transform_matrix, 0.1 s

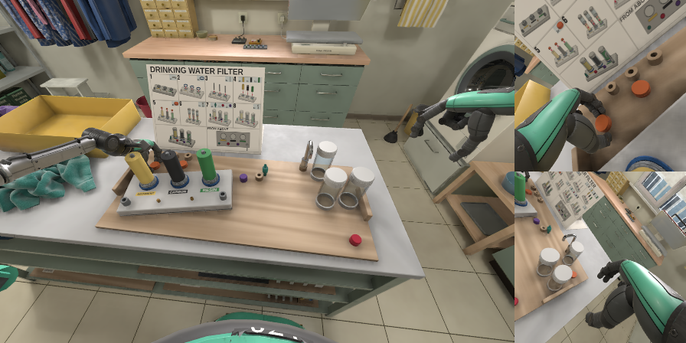R 472 -326 1122, 2 1 -100, 86 51 2, 68, tips 15 5 124, 24 89 125, 6 89 125, -10 40 66, -22 39 60. L 559 453 876, 0 0 -100, -100 0 0, 36, tips 15 -20 124, 23 -71 125, 7 -71 125, -10 -40 66, -21 -39 60. Base. Head 7 45. Camera 99 10 1391, 67 9 -74, 12 -99 -1
right matrix: -0.505 0.863 0.016 0.472 0.863 0.505 0.008 -0.326 -0.001 0.018 -1.000 1.122; gripper: 0.068; thumb: 0.015 0.005 0.124; index: 0.024 0.089 0.125; middle: 0.006 0.089 0.125; ring: -0.010 0.040 0.066; little: -0.022 0.039 0.060
left matrix: 0.002 -1.000 0.003 0.559 -1.000 -0.002 0.001 0.453 -0.001 -0.003 -1.000 0.876; gripper: 0.036; thumb: 0.015 -0.020 0.124; index: 0.023 -0.071 0.125; middle: 0.007 -0.071 0.125; ring: -0.010 -0.040 0.066; little: -0.021 -0.039 0.060
base: 0.000 0.000 0.000
head: 0.125 0.784

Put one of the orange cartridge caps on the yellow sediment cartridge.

right matrix: -0.505 0.863 0.015 0.472 0.863 0.505 0.008 -0.326 -0.001 0.017 -1.000 1.122; middle: 0.006 0.088 0.125; ring: -0.010 0.041 0.065; little: -0.021 0.039 0.060
left matrix: 0.002 -1.000 0.004 0.559 -1.000 -0.002 0.001 0.453 -0.001 -0.004 -1.000 0.875; gripper: 0.029; thumb: 0.015 -0.024 0.124; index: 0.023 -0.067 0.125; middle: 0.007 -0.067 0.125
